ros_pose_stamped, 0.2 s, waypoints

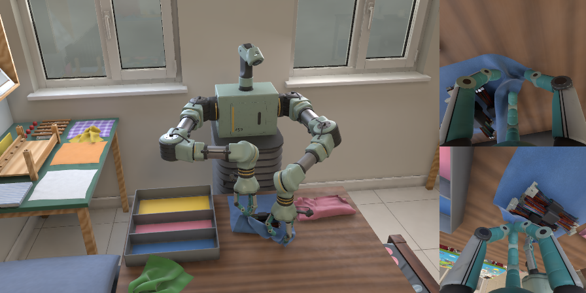R 520 -69 88, 19 1 -98, 0 100 1, 1, tips 0 -5 145, 9 6 146, -8 5 146. L 589 54 28, 0 0 -100, 99 16 0, 47, tips 0 32 146, 28 -16 146, -27 -15 147. Base. Camera 1643 -266 973, -88 8 -47, 10 100 -2
right_pose: {position: {x: 0.5195, y: -0.0687, z: 0.0880}, orientation: {x: 0.003, y: 0.995, z: 0.005, w: 0.097}}
right_gripper: {position: 0.0007}
right_thumb: {thumb_x: 0.0000, thumb_y: -0.0053, thumb_z: 0.1451}
right_index: {index_x: 0.0087, index_y: 0.0056, index_z: 0.1462}
right_middle: {middle_x: -0.0076, middle_y: 0.0054, middle_z: 0.1456}
left_pose: {position: {x: 0.5891, y: 0.0542, z: 0.0279}, orientation: {x: -0.650, y: -0.760, z: 0.000, w: 0.002}}
left_gripper: {position: 0.0468}
left_thumb: {thumb_x: 0.0000, thumb_y: 0.0315, thumb_z: 0.1464}
left_index: {index_x: 0.0276, index_y: -0.0159, index_z: 0.1465}
left_middle: {middle_x: -0.0268, middle_y: -0.0154, middle_z: 0.1467}
base: {forward: 0.0000, left: 0.0000, turn_left: 0.000}

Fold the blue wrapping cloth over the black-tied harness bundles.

right_gripper: {position: 0.0000}
right_thumb: {thumb_x: 0.0000, thumb_y: -0.0006, thumb_z: 0.1426}
right_index: {index_x: 0.0008, index_y: 0.0005, index_z: 0.1417}
right_middle: {middle_x: -0.0003, middle_y: 0.0005, middle_z: 0.1418}
left_pose: {position: {x: 0.5889, y: 0.0551, z: 0.0162}, orientation: {x: -0.650, y: -0.760, z: -0.001, w: 0.002}}
left_gripper: {position: 0.0471}
left_thumb: {thumb_x: 0.0000, thumb_y: 0.0315, thumb_z: 0.1462}
left_index: {index_x: 0.0272, index_y: -0.0157, index_z: 0.1468}
left_middle: {middle_x: -0.0270, middle_y: -0.0154, middle_z: 0.1467}
base: {forward: -0.0001, left: 0.0001, turn_left: 0.000}
